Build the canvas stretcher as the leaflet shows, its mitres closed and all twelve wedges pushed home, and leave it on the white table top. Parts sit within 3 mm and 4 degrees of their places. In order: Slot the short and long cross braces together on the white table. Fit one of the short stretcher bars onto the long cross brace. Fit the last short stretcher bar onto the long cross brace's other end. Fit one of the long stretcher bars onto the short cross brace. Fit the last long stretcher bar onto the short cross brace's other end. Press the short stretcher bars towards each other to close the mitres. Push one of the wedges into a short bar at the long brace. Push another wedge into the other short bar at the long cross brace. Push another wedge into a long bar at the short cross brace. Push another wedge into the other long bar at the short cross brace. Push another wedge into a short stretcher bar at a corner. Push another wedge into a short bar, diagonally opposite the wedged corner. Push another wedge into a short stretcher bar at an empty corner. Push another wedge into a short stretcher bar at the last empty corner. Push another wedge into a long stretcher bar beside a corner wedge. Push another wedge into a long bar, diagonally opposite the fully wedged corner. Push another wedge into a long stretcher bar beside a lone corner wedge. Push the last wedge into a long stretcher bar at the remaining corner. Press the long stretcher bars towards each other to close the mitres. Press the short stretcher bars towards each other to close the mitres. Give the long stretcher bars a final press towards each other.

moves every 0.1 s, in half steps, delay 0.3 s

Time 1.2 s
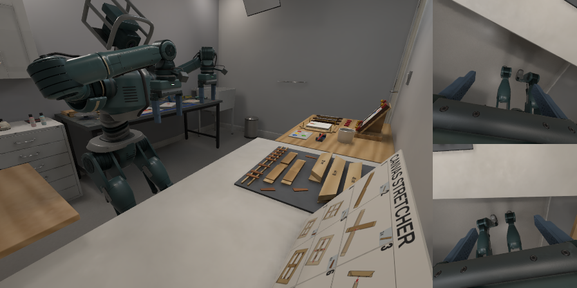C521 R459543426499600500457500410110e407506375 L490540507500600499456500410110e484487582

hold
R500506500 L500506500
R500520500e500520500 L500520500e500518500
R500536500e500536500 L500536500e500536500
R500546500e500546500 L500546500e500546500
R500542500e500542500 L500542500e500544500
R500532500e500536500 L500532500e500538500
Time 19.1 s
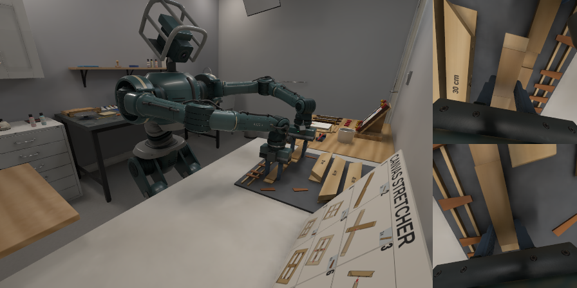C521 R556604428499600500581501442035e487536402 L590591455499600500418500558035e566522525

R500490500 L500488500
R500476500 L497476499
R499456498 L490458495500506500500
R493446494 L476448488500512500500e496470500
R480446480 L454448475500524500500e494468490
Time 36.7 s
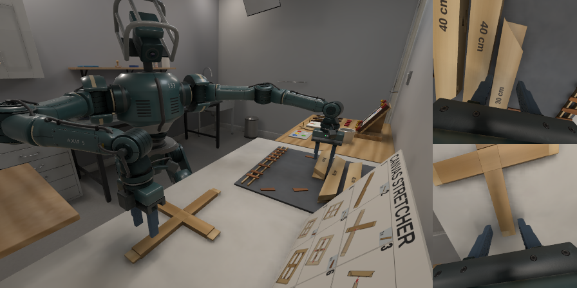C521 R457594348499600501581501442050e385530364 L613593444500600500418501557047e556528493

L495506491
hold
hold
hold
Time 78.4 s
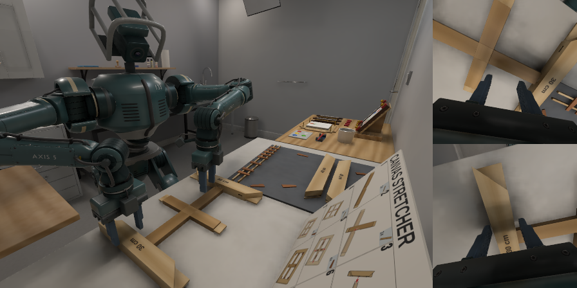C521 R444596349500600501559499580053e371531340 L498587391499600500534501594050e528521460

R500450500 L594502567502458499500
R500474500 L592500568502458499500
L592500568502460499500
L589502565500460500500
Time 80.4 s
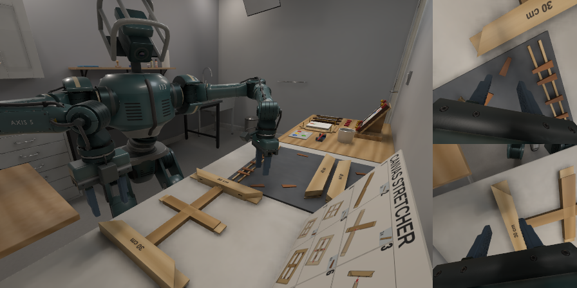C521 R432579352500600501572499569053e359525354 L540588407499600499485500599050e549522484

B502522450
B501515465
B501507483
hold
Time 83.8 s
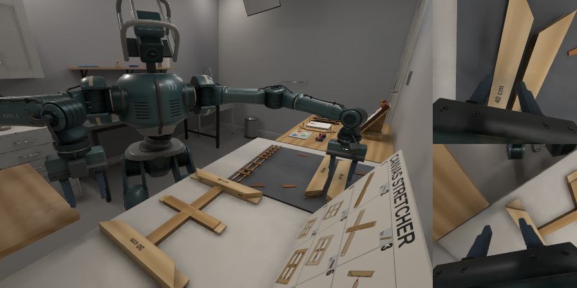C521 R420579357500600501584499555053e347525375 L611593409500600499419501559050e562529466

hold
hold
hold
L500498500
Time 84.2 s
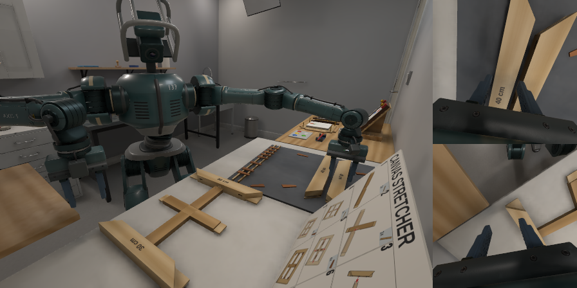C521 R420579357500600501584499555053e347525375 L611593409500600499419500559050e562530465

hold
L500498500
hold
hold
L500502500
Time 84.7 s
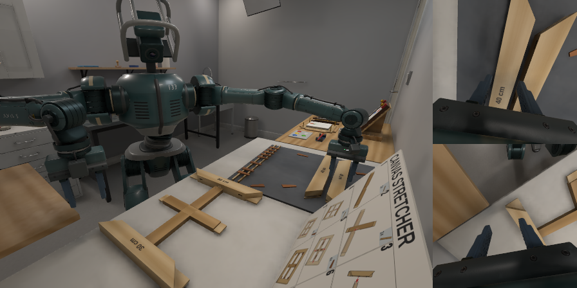C521 R420579357500600501584499555053e347525375 L611593409500600499419501559050e562529465

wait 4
L500498500
hold
hold
L500502500
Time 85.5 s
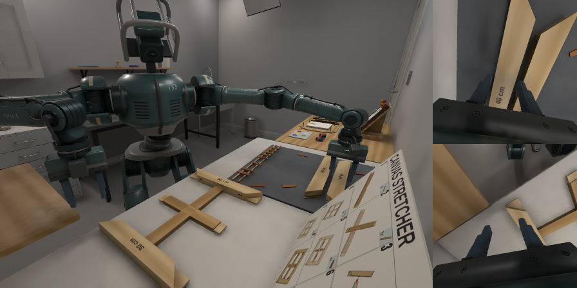C521 R420579357500600501584499555053e347525375 L611593409500600499419500559050e562530465

hold
hold
L500502500
hold
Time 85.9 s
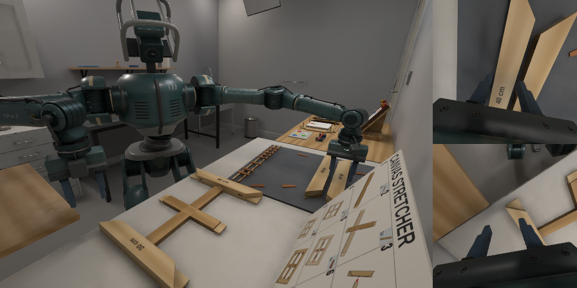C521 R420579357500600501584499555053e347525375 L611593409500600499419501559050e562530465

hold
L500498500
L500496500
hold
L502498499500502500500
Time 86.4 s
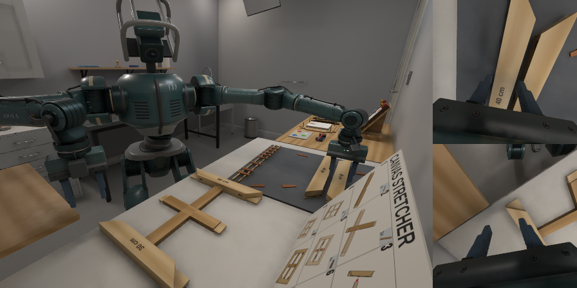C521 R420579357500600501584499555053e347525375 L611593409500600499419500559050e562530465

L502502499
hold
hold
hold
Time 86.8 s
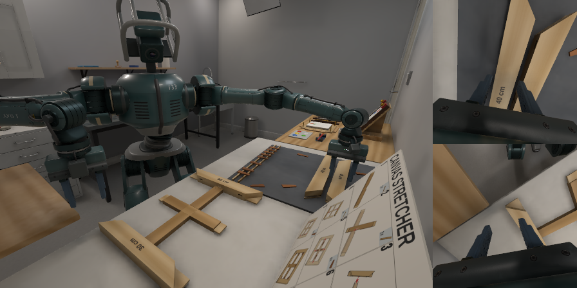C521 R420579357500600501584499555053e347525375 L611593409500600499420500560050e562530465

L498510501
L498520501
L499530503502498499500
L500534500
L500530500
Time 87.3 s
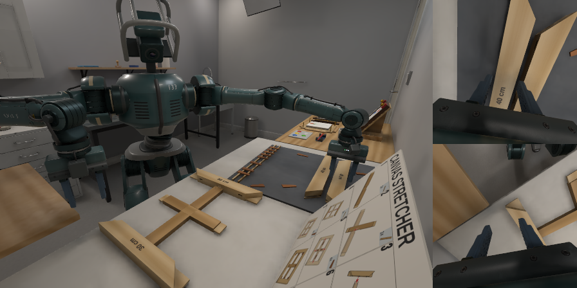C521 R420579357500600501584499555053e347525375 L611594409500600499420501560050e562531465

L500520500
hold
L500502500
L500500500500500500460
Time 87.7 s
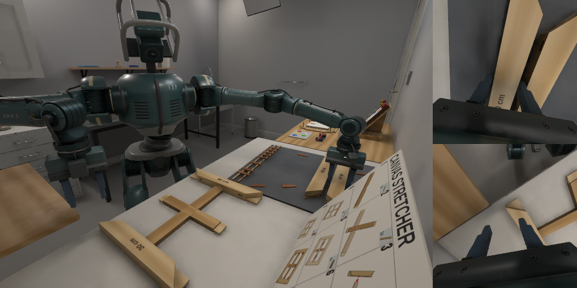C521 R420580357500600501584499555053e347525375 L611601409500600500419500559050e561533464

L500500500500500500460
L500500500500500500460
L500500500500500500490
L500500500500500500490
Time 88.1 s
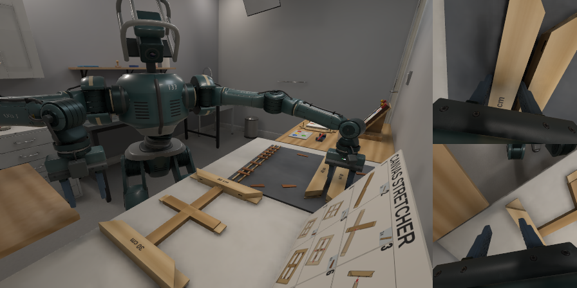C521 R420579357500600501584499555053e347525375 L611601409500600500419500559044e561534464

L500500500500500500490
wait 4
L500488500
L500474500
L497454503500504500500
Re500500500 L486442509500508500500e510464532
L468444523500522500500e517462566
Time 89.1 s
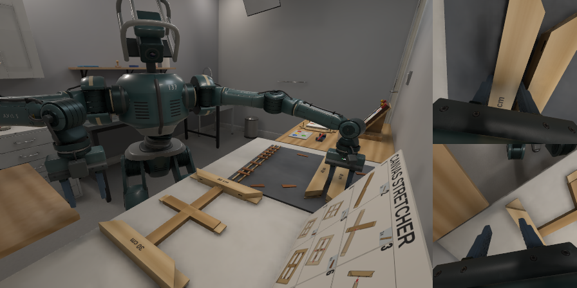C521 R420580357500600501584499555053e347525375 L611600409500600500419500559044e562533465

L445458540500536500500e519468595
L425472556500550500500
L409482565501558502500
L404484567501562502500
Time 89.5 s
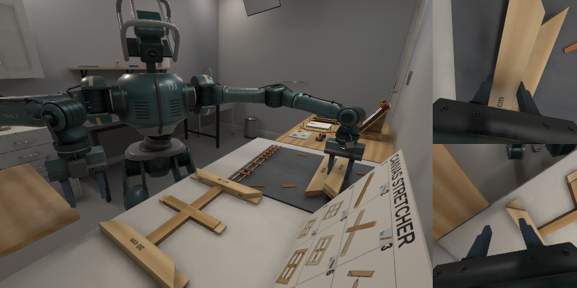C521 R420579357500600501584499555053e347525375 L607590412500600500426501568044e565526477

L404486567501562502500
L403488554501562502500
L397492539501562502500
L391496516502562499500
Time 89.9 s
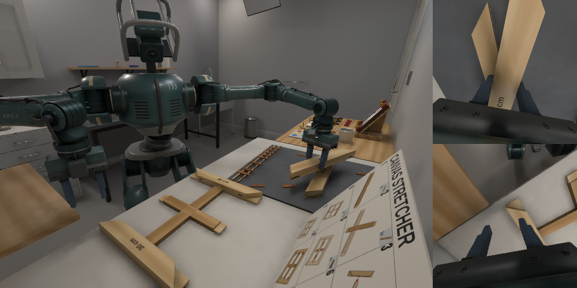C521 R420579357500600501584499555053e347525375 L588586425501600499460501592044e565526500

L388500498502562499500
L385502484500562500500
L383504480501562502500e505488468
L383504479501562502500e507486452
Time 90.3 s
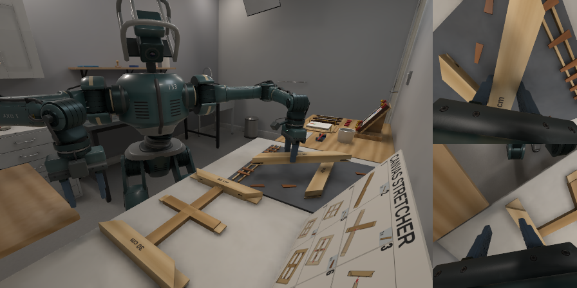C521 R420579357500600501584499555053e347525375 L567584432501600499503501600044e564528507

L385502480500562500500e506484442
L385504480500562500500e504484432
L384502478500562500500
L384502478500560500500
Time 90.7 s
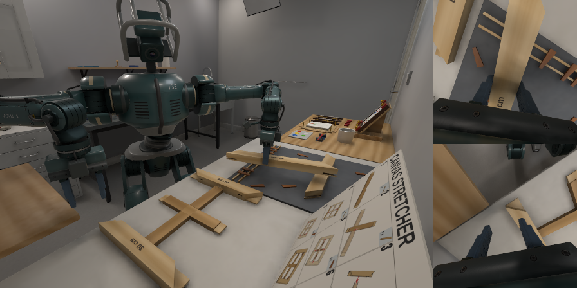C521 R420579357500600501584499555053e347525375 L543585428500600500546500589044e565525498

L383502479500560500500
L383504480500560500500
L383504480499562503500
L383504480499562503500
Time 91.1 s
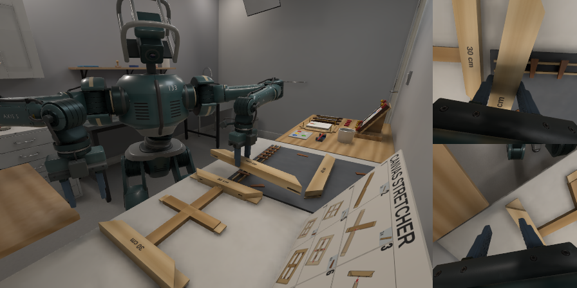C521 R420579357500600501584499555053e347526375 L519586424501600500580499560044e565522479

L385502480500560500500e445490378
L384502478500560500500e433488380
L384504478498560501500e423494388
R510502503500498500500 L383504480498560501500e416500397
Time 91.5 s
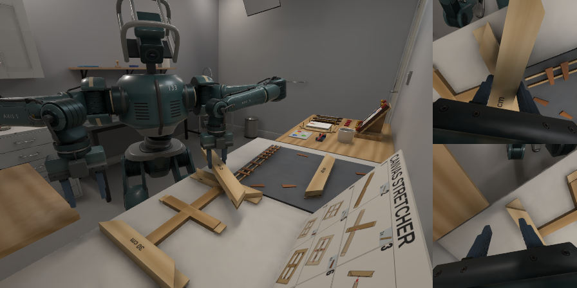C521 R420579357500600501584499555053e347525375 L494587420500600500598500519044e557520454

R523502504500496500503 L385502480498560501500e407500407
R550504509500490500500 L388506481501558502500e407506420
R576504514500484500500 L397510482501554502500e406508433
R599506518500480500500 L419522484498542501500e426514451
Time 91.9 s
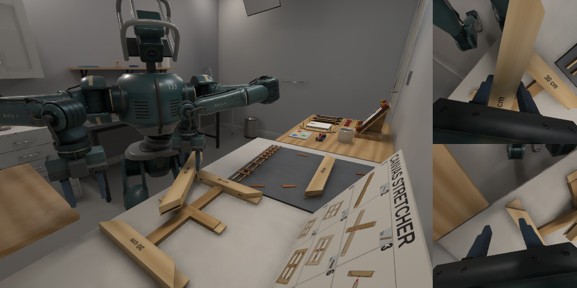C521 R421580357500600501583499555053e349525374 L470588416501600499597499476044e539519432

R609510521500478500500 L446534488498528501500
R613508521500476500500 L474546495499514503500
R613508521500476500500 L492550497498506501500
R608508519500478500500e604498492 L500542500
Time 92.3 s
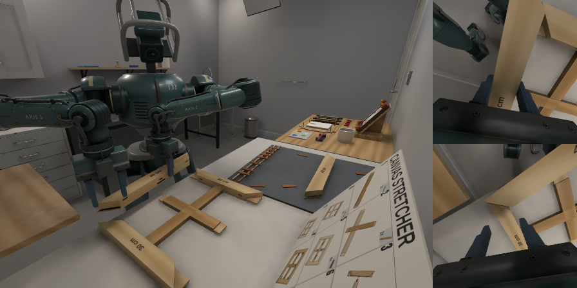C521 R438581360500600501576499565056e366525367 L451592413501600500583499444044e523523421

R601508519500480500500 L500526500
R576506514499484498500 L502512499
R551504510499488498500
R525502503
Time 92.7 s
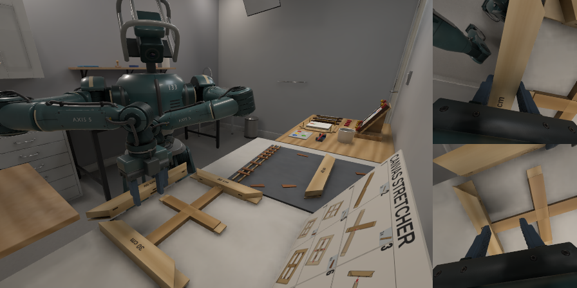C521 R461583364499600501564500577056e389525366 L448601412501600499580499440044e521527419

hold
hold
hold
hold
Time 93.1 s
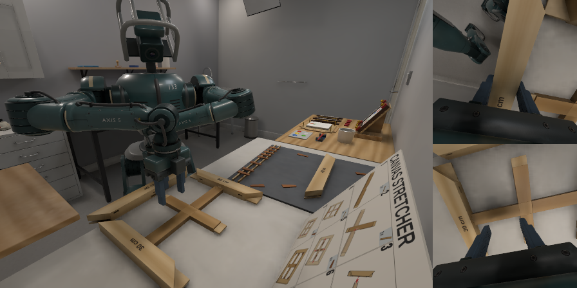C521 R470584366499600501559500581056e396526366 L449602412501600499580499440044e521528420

R500526500 L501500502499498503500
R499552498 L501502504
R499574498 L503506507501496502500
R502576499e503532501 L503506507
R500568500 L505506507500496500500
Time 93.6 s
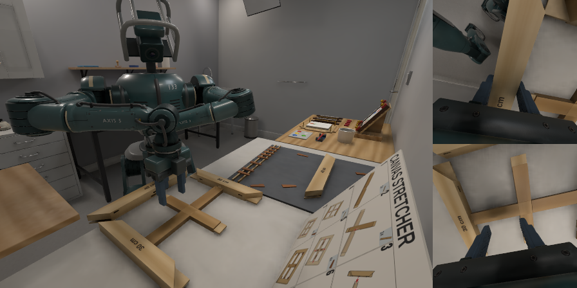C521 R470587366499600501559500581056e395529366 L449602413500600499581500441044e522528420

R502550499 L508504503
R499530498 L510506498500498500500
R500516500 L514506492
L512506491
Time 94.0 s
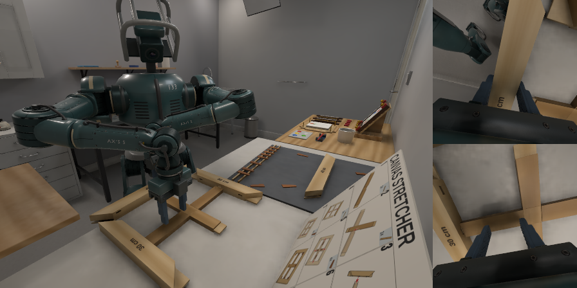C521 R470601366499600501559500581056e396535366 L449603414499600499582500442044e522529420

L506506489
L505504490
L504504488
L510504488
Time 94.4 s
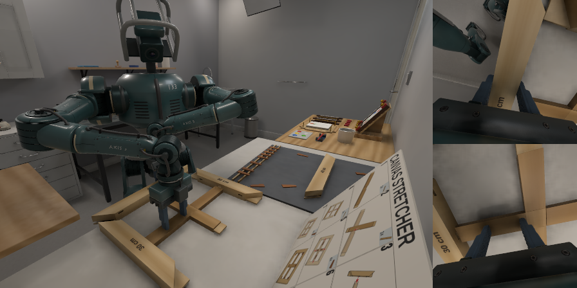C521 R470603366499600500559500581056e397536367 L451603413499600499582500443044e524529421

L514504486500498500500
L516504485500492500500
L514504486500490500500
L512504487500492500500
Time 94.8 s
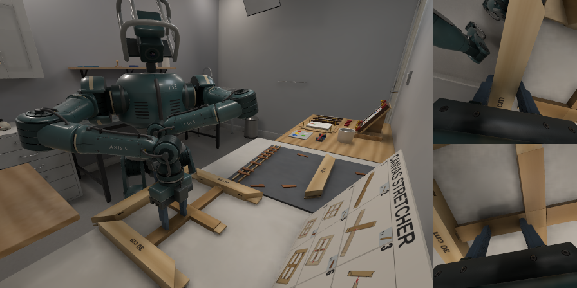C521 R470603366499600500559501581056e397536367 L452603411499600499582501443044e525529422

L511502489
L509502495
L508502499
L506502504
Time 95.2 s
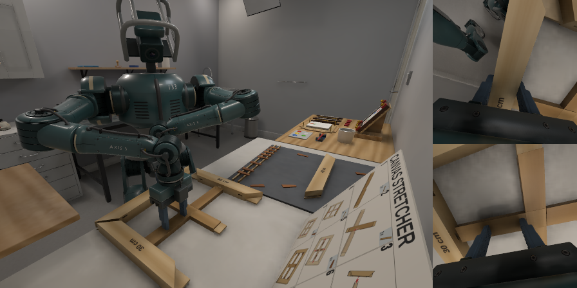C521 R470603366499600500559501581056e397536367 L454604409499600500585501447044e526529422

L507502506
L508502503500504500500
L509502501500508500500
L510502498500510500500
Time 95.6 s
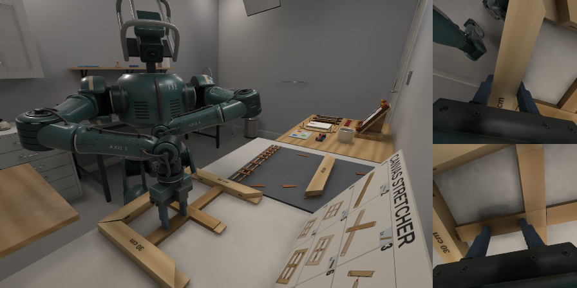C521 R470603366499600500559501581056e397536367 L455604409499600499585501447044e528529423

L511502496502510499500
L509502495502508499500
L506502493501506497500
hold
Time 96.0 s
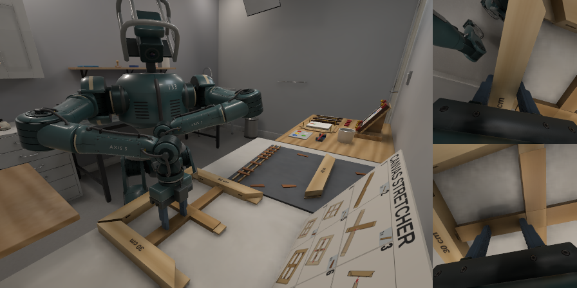C521 R470603366499600500559500581056e397536367 L457604409498600498582501443044e529529424

hold
hold
L501500497502502499500
L503500497
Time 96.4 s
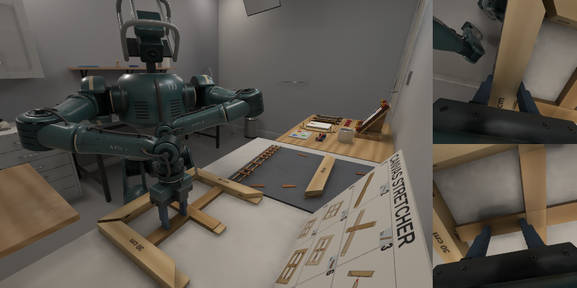C521 R470603366499600500559501581056e397536367 L458604408499600499580500441044e530529424

L507500495502504499500
L510500494
L512500493
L512500493
L509498495500500500500
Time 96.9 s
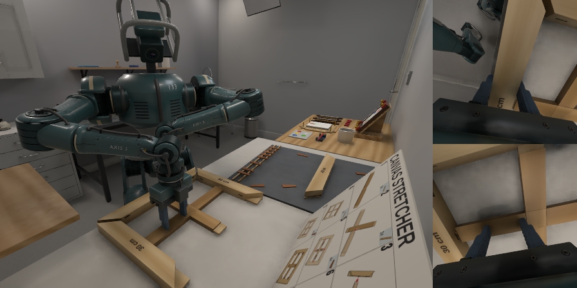C521 R470603366499600500559501581056e397536367 L459604407499600499579500439044e530529425

R500506500 L505500496500500500510
R500496500 L501496497
R500482500 L501490497
R500462500 L500472500
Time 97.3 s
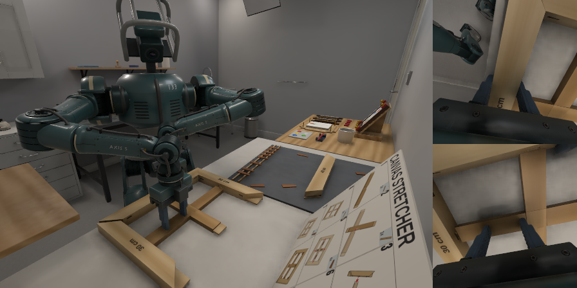C521 R470603366499600500559500581056e397536367 L461604406499600500579501439045e531528425

R498450501 L502454506
R498458501 L510444520
R500474500 L519446538500500500504e528464523
L533456558500496500500e544464537
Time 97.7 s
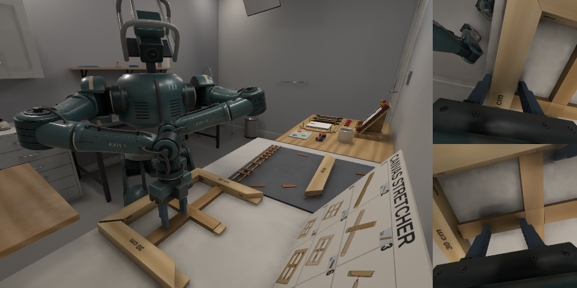C521 R470598366499600501559500581056e396533366 L461600406499600499579500439054e532525426

R502496499 L547468568500488500500e555474550
L565482557500474500500e565486563
R500500500 L578492536502458499500e569492574
L590500517502444499500
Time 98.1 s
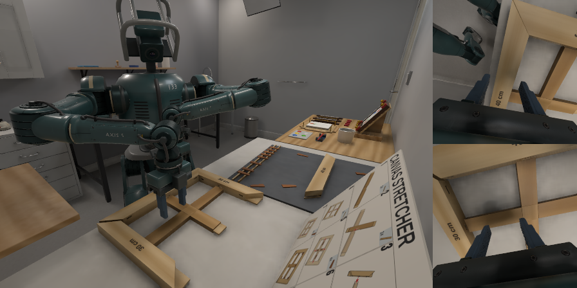C521 R470593366499600501559500581056e396531366 L466589415499600499580500440058e540519433

L596502506502436499500
L600504503502434499500
L599504501502434499500
L599504501500432500500
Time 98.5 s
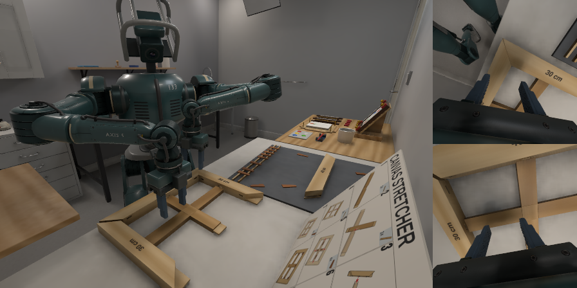C521 R470593366499600501559500581056e396531366 L483588422499600499595501469058e554518451

L598504499500432500500
L599504501502434499500e525506587
L599506501502434499500e517508579
L597504501501434497500e513508572
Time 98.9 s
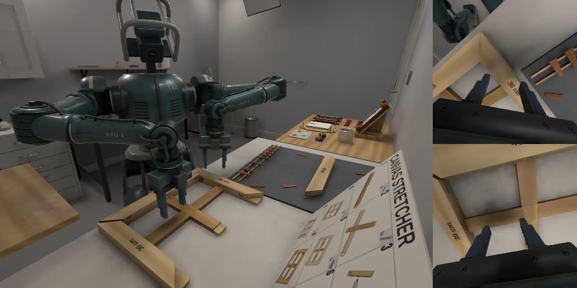C521 R470593366499600501559500581056e396531366 L503588422499600499599502517058e563521471

L597504501501434497500e506508560
L596504500500432500500
L596504500500432500500
L599504501502434499500
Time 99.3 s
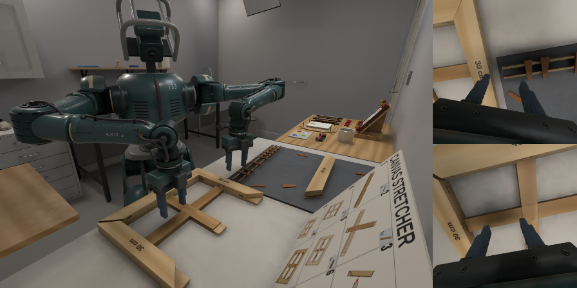C521 R470594366499600501559500581056e396531366 L524589422499600500579501561058e566523486

L599504501502434499500
L597504501501434497500
L597504501501434497500
L596504500499434498500
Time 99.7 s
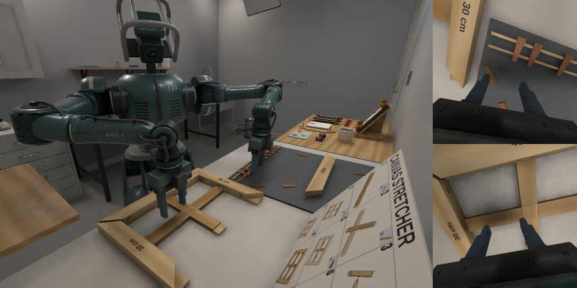C521 R470593366499600501559500581056e396531366 L547590422498600500536501593058e566525495

L596504500500434500500e500498500
L596502500500434500500e500496496
L598502499501434497500e500494489
L599504501501434497500
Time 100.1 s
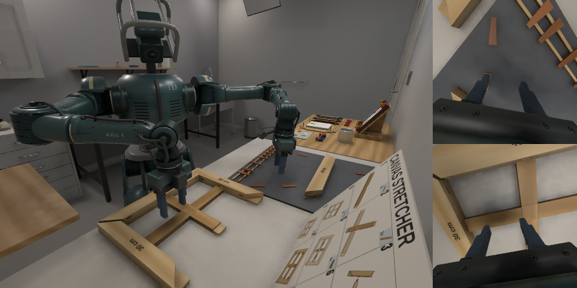C521 R470593366499600501559500581056e396531366 L565591422499600499494501600058e566526497

L596504500502434499500
L591504502502436499500
L582506501501444497500
L560506501499458498500
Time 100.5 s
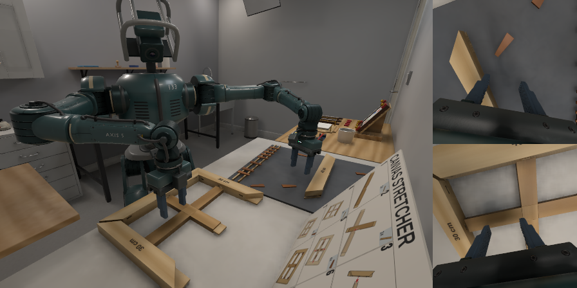C521 R470594366499600501559500581056e396531366 L585592422499600500449500586058e566526493

L539506500499474498500
L517502500499488498500
L506500500
hold
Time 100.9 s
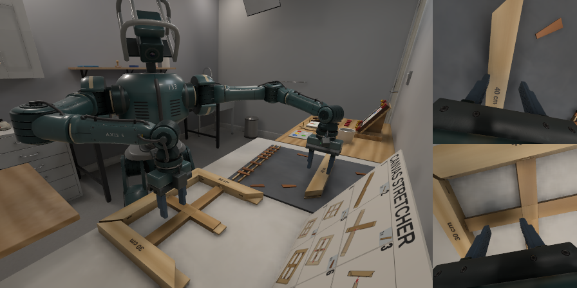C521 R470593366499600501559500581056e396531366 L601593423499600500420499561058e566527488

hold
L500508496
L501518491499500498500
L501530491
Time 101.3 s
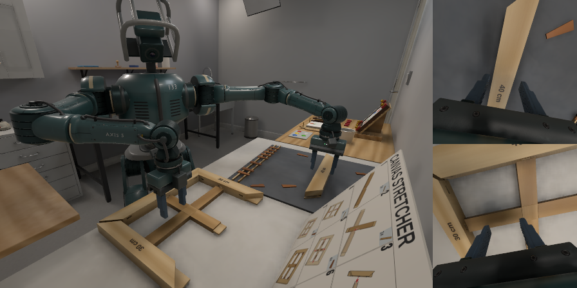C521 R470593366499600501559500581056e396531366 L602593423500600500420500559058e566527488

L500536496
L500532500
Re499500498 L500522500e500500496
L500510500
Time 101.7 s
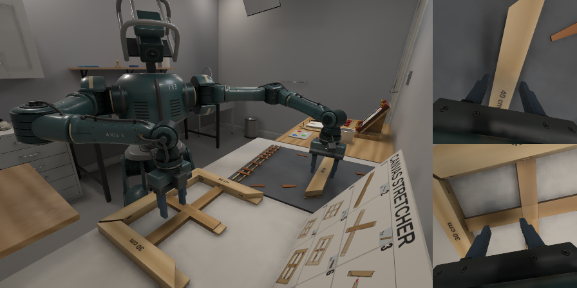C521 R470594366499600501559500581056e396531366 L602598421500600500420500559058e566528486

hold
hold
L500500500500500500460
L500500500500500500460
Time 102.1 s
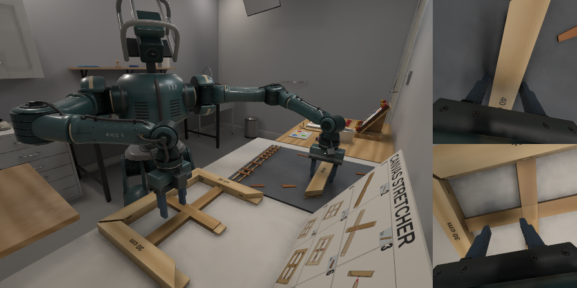C521 R470594366499600501559500581056e396531366 L602601421500600499420501559058e566528485

L500500500500500500460
L500500500500500500460
L500500500500500500490
L500500500500500500490
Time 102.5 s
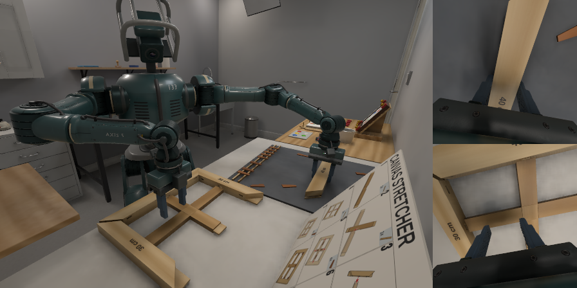C521 R470593366499600501559500581056e396531366 L602601421500600499420501559044e566528485

L500500500500500500490
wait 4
R493494509500508500500 L500488500
R486486520500516500500 L500476500
R479478529500520500500 L497454497500498500500
R478476532500522500500 L492442495500494500500
R482484526500518500500e485484499 L476440483499480498500
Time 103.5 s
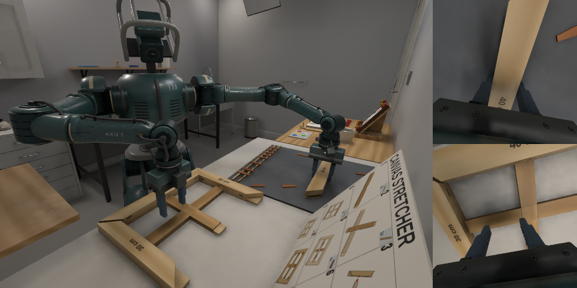C521 R469592368499600501563500577056e394531366 L602599421500600499420501559044e566528486

R490492514500510500500 L459450471502466499500
L442464456502452499500
R498500501 L431478449500444500500
L427492449500440500500e495486476
